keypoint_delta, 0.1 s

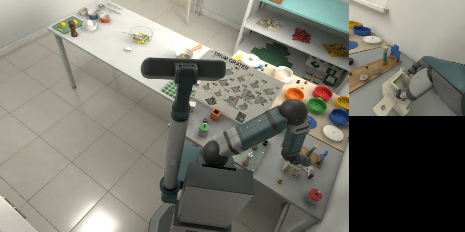R 765 1210 697, 13 91 40, 95 -1 -30, 32, tips 18 14 125, 15 77 125, 6 45 63. Base. Camera 2150, 6 78 63, 100 -7 0

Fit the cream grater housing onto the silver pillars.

R513495522487514450461515475t496512498i501489498m500500500 B500500500
